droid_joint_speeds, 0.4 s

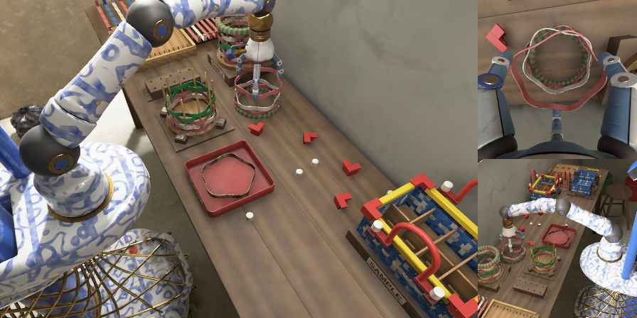R joints -14 53 -3 53 2 74 -41, 657 140 100, 0 0 -100, 60 80 0, 138, tips 0 -80 147, 66 35 147, -68 37 147. Torso joints 476. Base. Camera 195 -593 757, 29 56 -77, 88 -48 -1

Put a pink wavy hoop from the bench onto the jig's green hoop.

[-0.06, -0.38, -0.04, 0.14, 0.01, 0.24, 0.03, 0.13, 0.000, 0.000, 0.000, 0.000, 0.000, 0.000, 0.000, 0.000, 0.000, -0.001, 0.000, 0.000, 0.000]
